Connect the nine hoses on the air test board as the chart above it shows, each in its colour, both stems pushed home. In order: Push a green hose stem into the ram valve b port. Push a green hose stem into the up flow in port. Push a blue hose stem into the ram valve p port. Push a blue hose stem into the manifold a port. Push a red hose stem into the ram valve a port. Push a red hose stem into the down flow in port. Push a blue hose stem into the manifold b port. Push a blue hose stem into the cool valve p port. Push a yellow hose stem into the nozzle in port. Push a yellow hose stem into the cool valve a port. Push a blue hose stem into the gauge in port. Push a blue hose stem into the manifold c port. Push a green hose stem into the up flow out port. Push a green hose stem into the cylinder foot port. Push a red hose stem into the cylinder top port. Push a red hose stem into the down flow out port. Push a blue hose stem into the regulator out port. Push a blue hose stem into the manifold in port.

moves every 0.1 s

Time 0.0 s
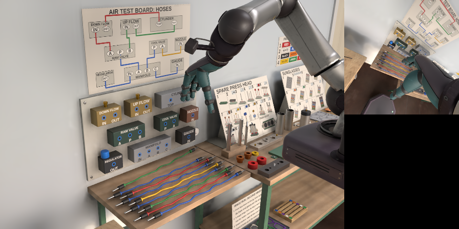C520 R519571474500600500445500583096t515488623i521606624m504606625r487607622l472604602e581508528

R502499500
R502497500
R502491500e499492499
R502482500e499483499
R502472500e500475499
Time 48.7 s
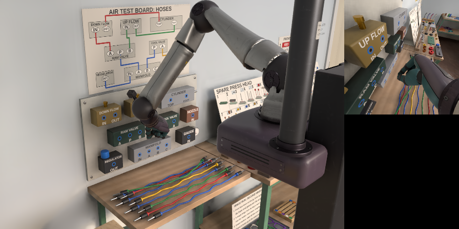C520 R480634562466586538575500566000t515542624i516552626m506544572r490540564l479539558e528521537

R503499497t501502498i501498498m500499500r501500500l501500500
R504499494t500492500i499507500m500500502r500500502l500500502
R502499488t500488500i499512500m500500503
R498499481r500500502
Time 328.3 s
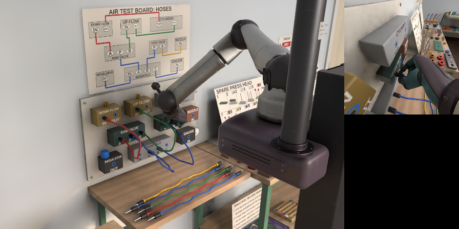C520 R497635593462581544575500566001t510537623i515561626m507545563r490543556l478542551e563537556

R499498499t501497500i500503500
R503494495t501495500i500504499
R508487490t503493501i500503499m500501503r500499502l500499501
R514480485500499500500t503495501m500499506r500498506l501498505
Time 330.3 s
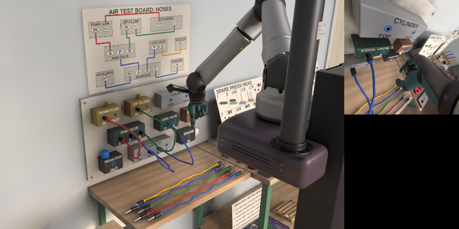C520 R523632590497600500517500599010t515529624i515565625m506544574r490540566l479539559e580515549

R517521500499480482500
R516522500500480482500e489510505
R516523500500481482500e488513506
R516524499501481482500
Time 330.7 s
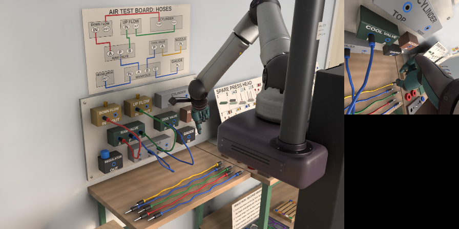C520 R529640590518598501493500600010t515529624i515565625m506544574r490540566l479539559e577517550

R517525499502481482500
R517525499503480483500
R517526499504480483500
R517526499505480483500
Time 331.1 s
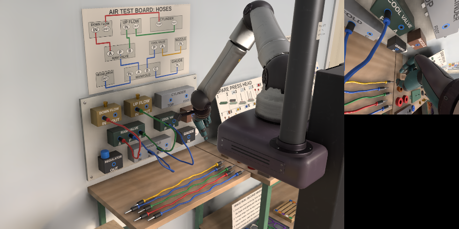C520 R535648591535593510472500596010t515529624i515565625m506544574r490540566l479539559e573522552

R517526499506480483500
R517527499507480484500e487524507
R517527500508480484500e491529508
R517528500509480485500e491532508
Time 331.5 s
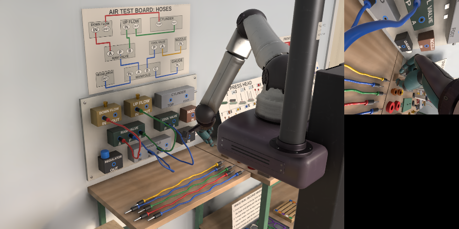C520 R541656591547585525453500588010t515529624i515565625m506544574r490540566l479539559e568529554

R518530501509480485500
R520535502509481486500
R522539504509483488500
R521539506507487491500
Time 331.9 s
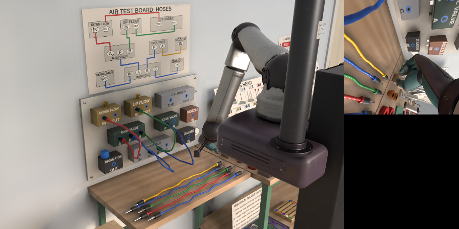C520 R547666593552574543436500577010t515529624i515565625m506544574r490540566l479539559e565540556

R519534507505491494500e503536504
R513523506e504525502
hold
hold
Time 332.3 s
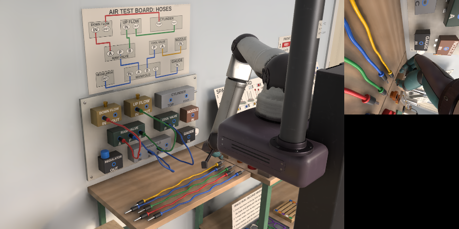C520 R551673595552571548432501573010t515529624i515565625m506544574r490540566l479539559e566549557

hold
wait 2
R500503499t500504499i500496499
R500507500t502514496i502486496m500500498r500501498l500501498
R499512500t501506499i501494499m500500499r500501500l500501500
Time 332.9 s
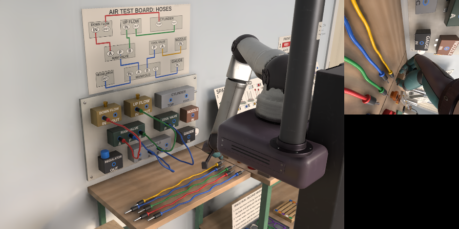C520 R551674596552571548432501573008t515531624i515563625m506544574r490540566l479539559e566550557

R499515501500501501500t501515495i502486495m500500497r500501498l500500498
R499516500t499492503i498508503m500500501r500500501l500500501
R500516500
R500513500
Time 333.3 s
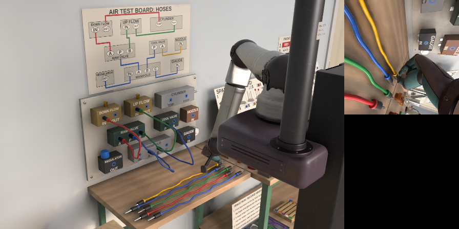C520 R551679596552571547433500574002t515534624i516560625m506544573r491541565l479539559e565555557

R500510499m500500501
Rt500499500
hold
hold
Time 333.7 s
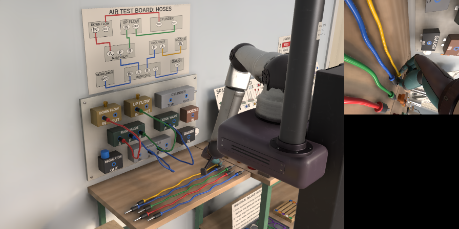C520 R550682596552571547433500574008t515531625i515563626m506544574r491541566l479540559e564557557

hold
Rt500506500i501494500
hold
Rt500506500i501493500
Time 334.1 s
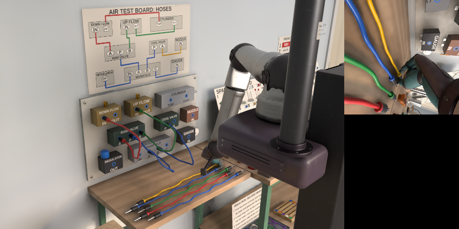C520 R550682596552571547433500574004t515533625i515561627m506544574r491541566l479540559e564557557

Rt501504499i501494498
Rt501511496i502487495m500500498r499500498l500500499
Rt502517493i503481492m500500497r499500497l500500497
Rt501512496i502488496l501500497
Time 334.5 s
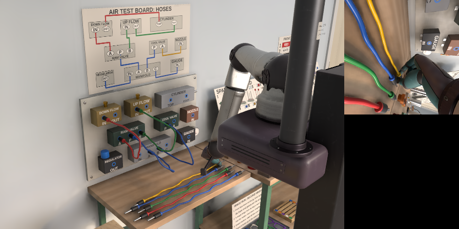C520 R550682596552571547433500574002t515534624i516558626m506544573r490541564l478540558e564557557

Rt501509497i501491497m500500497r500500497
Rm500500497r500500497l501501498
Rm500500497l500500498
Rm500500497r500500497l500500498
Rm500500497l500500498
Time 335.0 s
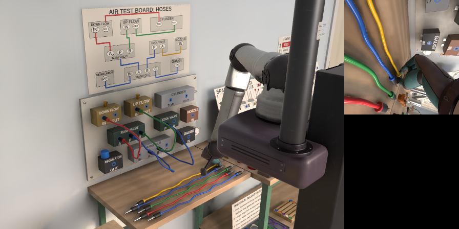C520 R550682596552571547433500574003t515533624i516558626m506544569r490540560l479540554e564557557

hold
Rm500500497r500501498l500501498
R501497499
R501493499
R502488499m500501498r500501499l500501499
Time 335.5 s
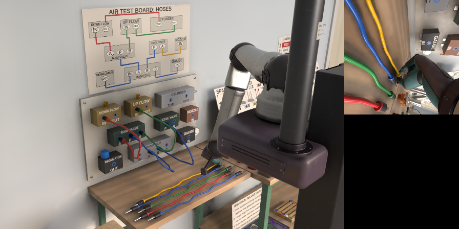C520 R550681596552571547433500574003t515533624i516558626m506544565r490541558l478541552e565557557

R502483498
R502483498e504487502
R501486498m500500499r500501499
R501491499
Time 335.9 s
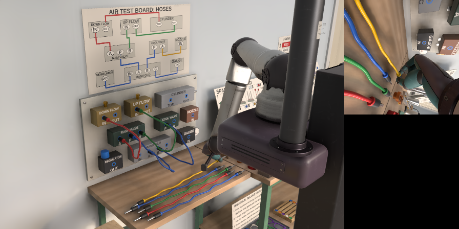C520 R551676596552571547433500574004t515533624i516558626m506545563r490542557l478542551e565552557

hold
hold
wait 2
R502494498502500499500
R503487498503500497500t502511497
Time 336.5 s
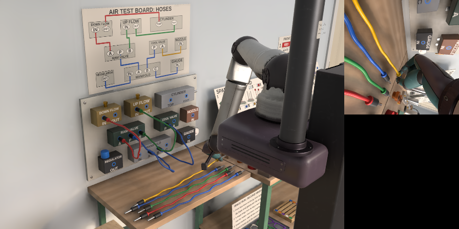C520 R551675596552571548433500574003t515533624i516558626m506545563r490542556l478542551e566551557

R505473500505499494500
R507459501507499492500
R507446504510499489500e489463495
R507439506511499488500e488459493
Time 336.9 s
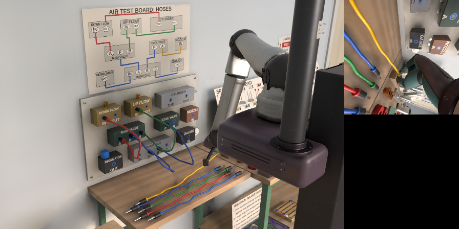C520 R553667596555565551432500573003t516534624i516559626m506545563r490542556l478542551e563544557

R507435509512499487500t501511497i502489497e489458491
R507433511512499486500t501513496i502487496e488456489
R507433511513499486500t501515495i503485495e488458488
R506433512513499486500t501517494i503483493e488459486
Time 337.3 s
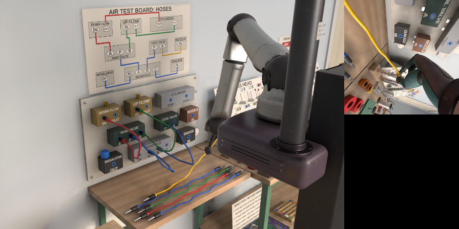C520 R555645600563548561431500572003t516534624i516559626m506545563r490542556l478542551e560530554

R506434512513499487500t501515495i502485494e490461485
R505438512512499487500t501517494i502484493e491464485
R502450511510496490500t501511497i502490497r500501499
R500465509506493493500t501510497i502491497
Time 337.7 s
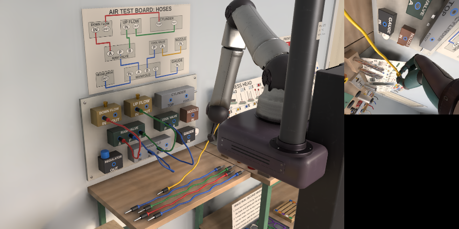C520 R557625604567531567429500571003t515534624i516558626m506545563r490543556l478542551e558519549

R496483506502487498500
R495497503497482502500i501490497
R495505501494478505500
R495509499492476506500
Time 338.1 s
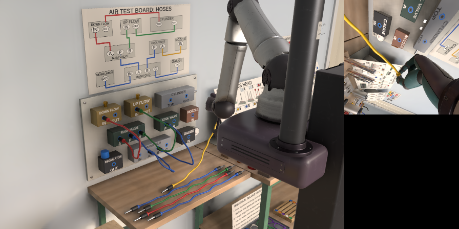C520 R555621606558530575421500561003t515534624i516559626m506545563r490543556l478542551e560515548

R495509499490476506500t501512497i502488496
R494510499490475506500t501514496i502486495e529493500
R495509499489475505500t502516495i503484494e530493499
R495508499489475504500t502517494i503482493e531494499
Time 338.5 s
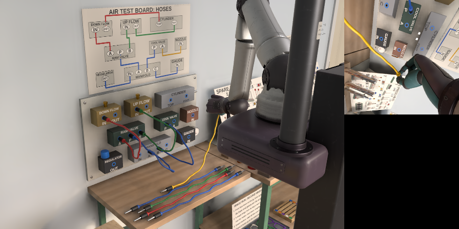C520 R551625607533542585407500536003t515535624i516559626m506545563r490543556l478542551e567513548

R495507500489475503500t502519493i503480492
R495507500489475502500t502520492i503480492
R494508500488475502500
R494507500488475501500
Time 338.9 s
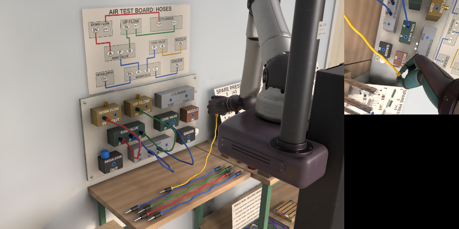C520 R549628607509553585401500511002t515535624i516559626m506545563r490543556l478542551e575511548

R494507500488475500500
R494506500488475499500
R493506501489475498500
R493506501489475498500
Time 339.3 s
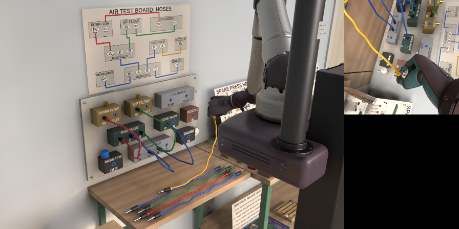C520 R546630607490561578401500488002t515535624i516559626m506545563r490543556l478542551e579511548

R492506501489475497500
R492505501489475496500t502518494i504481493
R492505500489475495500t501512497i502487496
R491505500489475495500t501509498i502490497
